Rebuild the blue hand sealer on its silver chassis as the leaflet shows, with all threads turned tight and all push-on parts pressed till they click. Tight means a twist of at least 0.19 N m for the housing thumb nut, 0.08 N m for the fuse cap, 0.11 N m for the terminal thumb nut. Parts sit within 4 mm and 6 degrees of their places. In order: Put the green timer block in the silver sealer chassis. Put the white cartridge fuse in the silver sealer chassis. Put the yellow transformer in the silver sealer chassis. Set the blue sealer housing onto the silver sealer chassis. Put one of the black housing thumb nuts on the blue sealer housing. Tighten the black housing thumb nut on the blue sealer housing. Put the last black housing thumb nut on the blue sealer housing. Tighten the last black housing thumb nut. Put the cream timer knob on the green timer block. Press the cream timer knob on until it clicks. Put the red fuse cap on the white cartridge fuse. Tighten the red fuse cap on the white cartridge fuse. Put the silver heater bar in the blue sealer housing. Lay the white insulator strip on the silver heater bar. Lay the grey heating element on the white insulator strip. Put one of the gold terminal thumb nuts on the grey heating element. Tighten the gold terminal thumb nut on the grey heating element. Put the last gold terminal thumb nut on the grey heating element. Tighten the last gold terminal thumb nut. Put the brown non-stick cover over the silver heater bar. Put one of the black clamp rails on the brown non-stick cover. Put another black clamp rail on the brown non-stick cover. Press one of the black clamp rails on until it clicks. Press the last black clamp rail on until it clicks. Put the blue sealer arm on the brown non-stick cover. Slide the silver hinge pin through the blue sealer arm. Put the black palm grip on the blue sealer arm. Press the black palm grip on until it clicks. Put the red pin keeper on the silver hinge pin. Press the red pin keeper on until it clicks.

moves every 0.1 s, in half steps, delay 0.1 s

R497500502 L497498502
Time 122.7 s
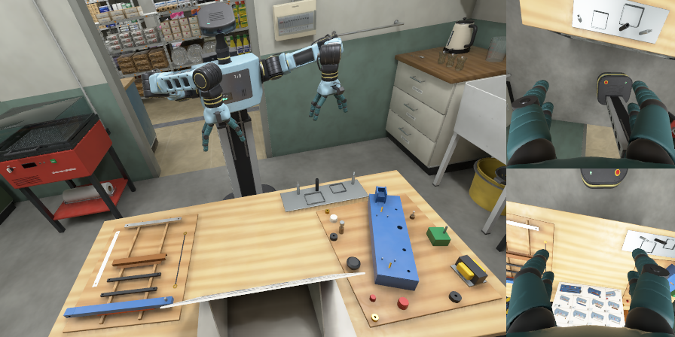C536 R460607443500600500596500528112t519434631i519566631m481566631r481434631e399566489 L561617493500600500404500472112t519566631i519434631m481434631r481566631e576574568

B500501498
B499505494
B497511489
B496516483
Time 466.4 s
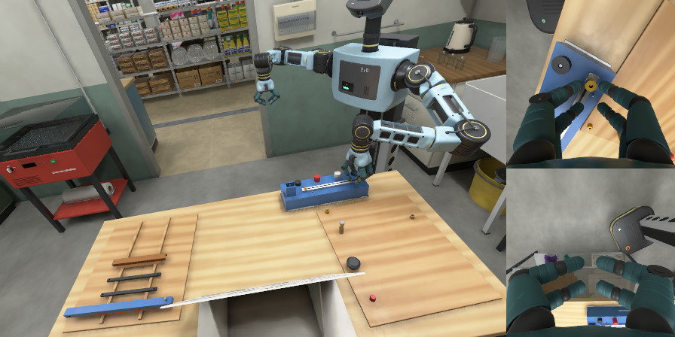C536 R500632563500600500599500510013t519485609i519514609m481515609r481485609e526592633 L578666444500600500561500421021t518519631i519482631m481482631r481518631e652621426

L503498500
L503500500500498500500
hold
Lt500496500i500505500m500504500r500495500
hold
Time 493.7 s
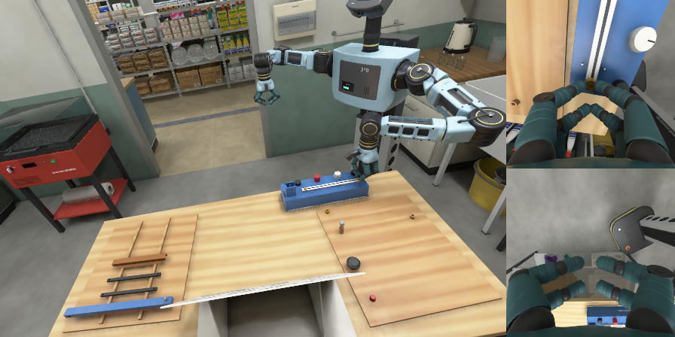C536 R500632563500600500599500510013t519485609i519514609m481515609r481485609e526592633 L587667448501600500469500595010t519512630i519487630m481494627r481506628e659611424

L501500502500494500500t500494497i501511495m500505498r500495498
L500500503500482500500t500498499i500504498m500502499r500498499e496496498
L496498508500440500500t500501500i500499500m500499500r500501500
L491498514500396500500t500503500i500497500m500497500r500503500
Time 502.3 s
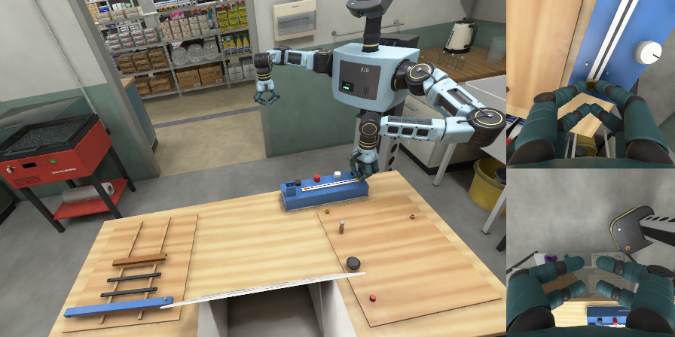C536 R500632563500600500599500510013t519485609i519514609m481515609r481485609e526592633 L586667449500600500457500590010t520513630i519487631m481494628r481506628e659611424

Li501514494m500507497
L507500502500504500500t499492497i501514494
Li501515494
Lt499491497i501515494r500493497
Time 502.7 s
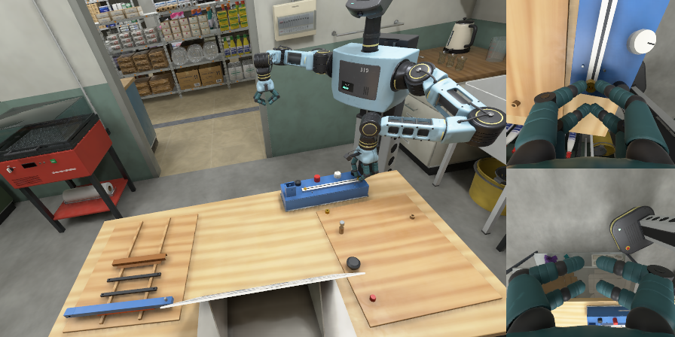C536 R500632563500600500599500510013t519485609i519514609m481515609r481485609e526592633 L586667448500600500469500595010t520513630i519487631m481494628r481506628e659611424

Li501515494
L505498504500498500500t499493498i501511496m500505498r500495498
L505498504500494500500t500498499i500504498m500502499r500498499
L504500505502482496500t500501500i500499500m500499500r500501500
L499500506510454483500t500503500i500497500m500497500r500503500e469510496
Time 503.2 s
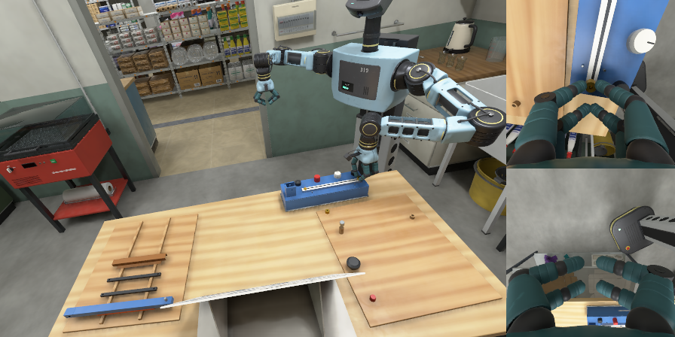C536 R500632563500600500599500510013t519485609i519514609m481515609r481485609e526592633 L586667448500600500469500595011t520513631i519487631m481493628r481506628e659611424

L494500509515430471500t500504500i500497500m500496500r500504500
L493498508515436474500
L494498505510458483500t500501500i500498500m500496501r500504501
Lt499500500m500495502r500506502
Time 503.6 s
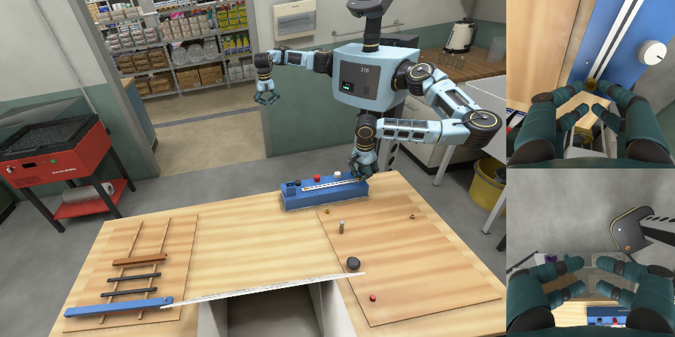C536 R500632563500600500599500510013t519485609i519514609m481515609r481485609e526592633 L586667449510599508444499583018t520518631i519484631m481490628r481510628e654613424

Lt499500500m500494502r500506502
Lt499501500i500499500m500495502r500506502
Lm500496501
Lt500496500i500505500m500503501r500497501
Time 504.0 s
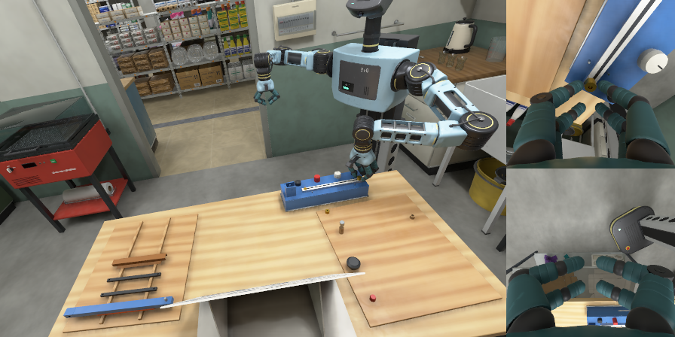C536 R500632563500600500599500510013t519485609i519514609m481515609r481485609e526592633 L586667450512599511438499578020t519518631i519482631m481484630r481516630e653614423

hold
Lt500495500i500505500r500495500
Lt500495500i500501500m500505500r500495500
Lt500501500m500505500r500495500
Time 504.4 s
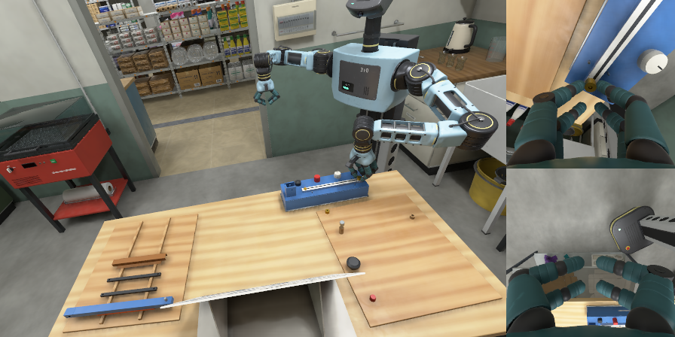C536 R500632563500600500599500510013t519485609i519514609m481515609r481485609e526592633 L586667450512599511438499578014t519515631i519485632m481487631r481513631e653614423

Lt500501500m500505500r500495500
Lm500505500r500495500
Li500501499m500505500r500495500
Lt500494498i500510497m500507497r500493497
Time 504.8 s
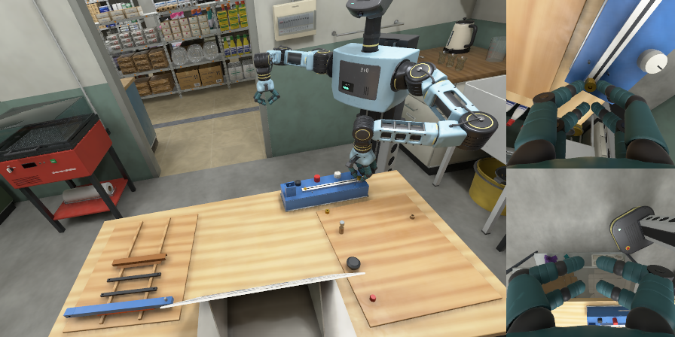C536 R500632563500600500599500510013t519485609i519514609m481515609r481485609e526592633 L586667450512599510438499578015t519515631i519484632m481492631r481508631e653614423

Lt500485494i500523490m500519489r500481489
Lt500478489i500533481m500529479r500470479
Lt500478488i500535478m500531477r500469477
L503498500500504500500t500477488r500469477
L503498498500520500500
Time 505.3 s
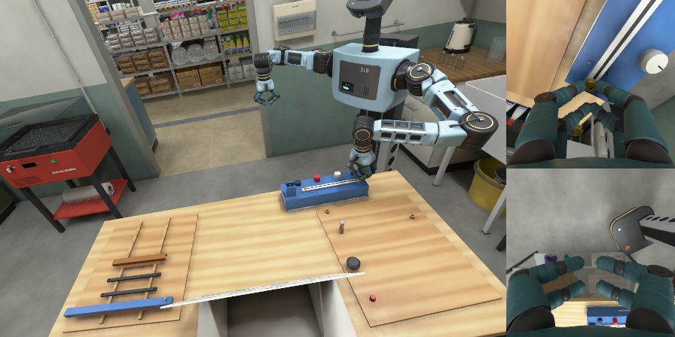C536 R500632563500600500599500510013t519485609i519514609m481515609r481485609e526592633 L586667450512599511438499578009t519512630i519487631m481495630r481505630e653614423

L505498496500538500500t499478488
L505498494500554500500i500535477
L507498492500562500500
L507500492500564500500
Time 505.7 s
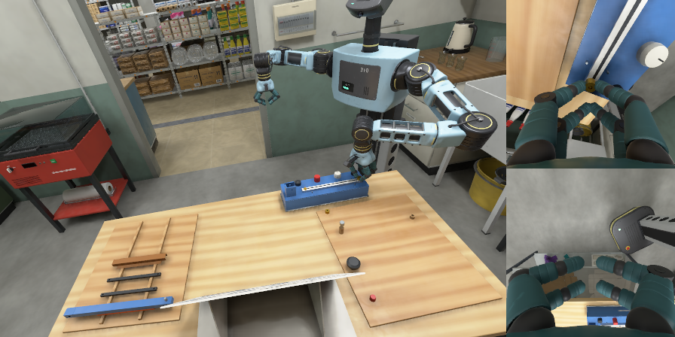C536 R500632563500600500599500510013t519485609i519514609m481515609r481485609e526592633 L586667449514599509450500587009t519512630i519487631m481495630r481505630e652614423

L508500494500562500500
L509498496500546500500
hold
hold
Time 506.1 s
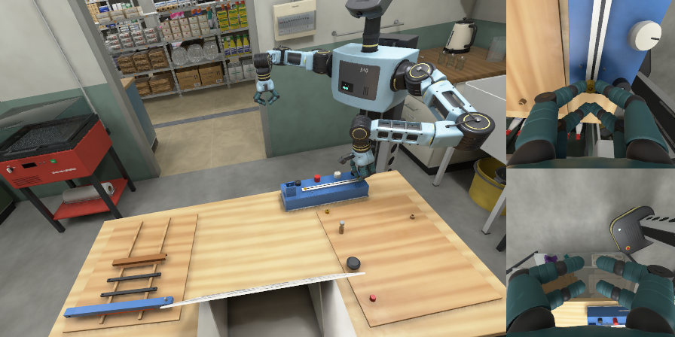C536 R500632563500600500599500510013t519485609i519514609m481515609r481485609e526592633 L586667448516599504480499598008t519512630i519488631m481495630r481505630e651614423

hold
hold
hold
L505498496500524500500
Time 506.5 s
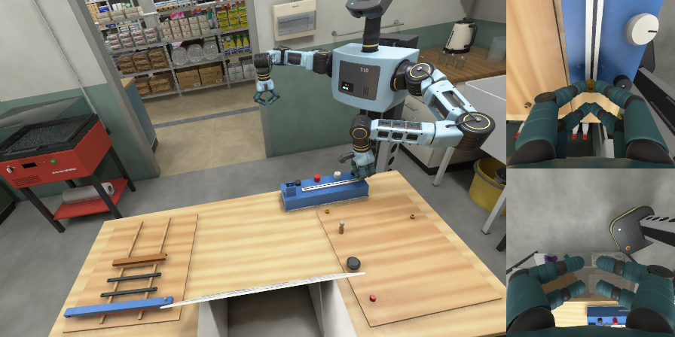C536 R500632563500600500599500510013t519485609i519514609m481515609r481485609e526592633 L586667448516599503485499599008t519512630i519488631m481495630r481505630e651614423

L505498494500550500500
L504498492500570500500
L503500490500576500500
L502500493500558500500
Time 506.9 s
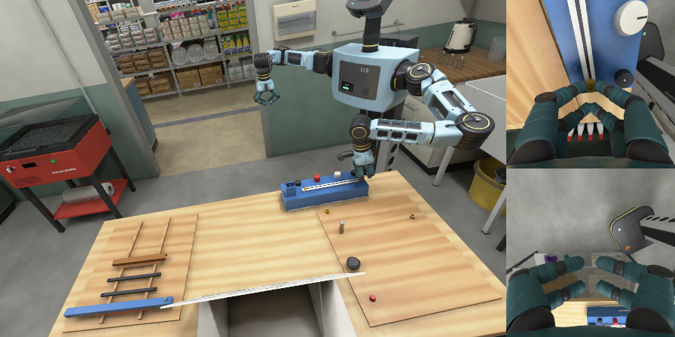C536 R500632563500600500599500510013t519485609i519514609m481515609r481485609e526592633 L586667447516599499509499600008t519512630i519488631m481495630r481505630e650613423

hold
hold
hold
hold
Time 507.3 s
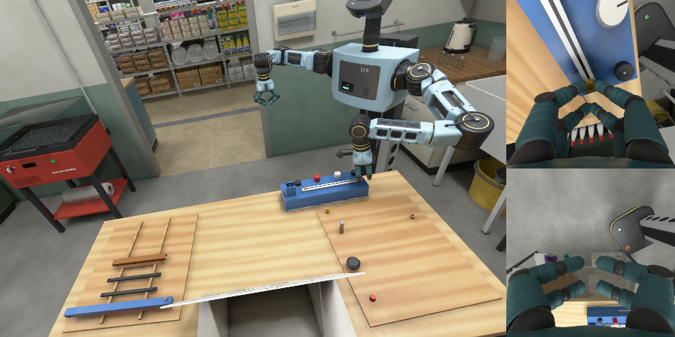C536 R500632563500600500599500510013t519485609i519514609m481515609r481485609e526592633 L586667446516599496528499596008t519512630i519488631m481495630r481505630e650613423

hold
L503498498500518500500
L502498496500532500500
L502498496500532500500
hold
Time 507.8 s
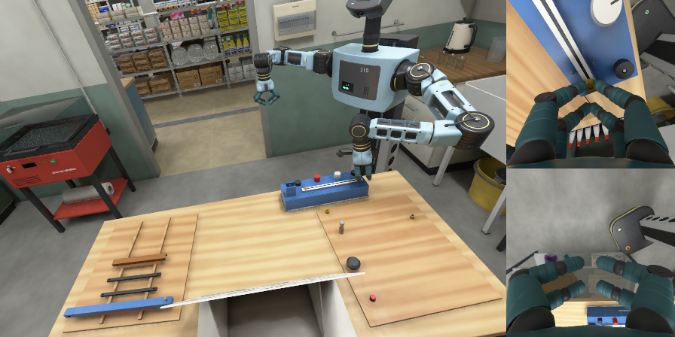C536 R500632563500600500599500510013t519485609i519514609m481515609r481485609e526592633 L586667445516599494537499593008t519512630i519488631m481495630r481505630e650613423

hold
hold
hold
L503500500501496502500t499484492i501527484m500524484r500476484
L504500502501484502500t500494498i500510496m500509496r500491496
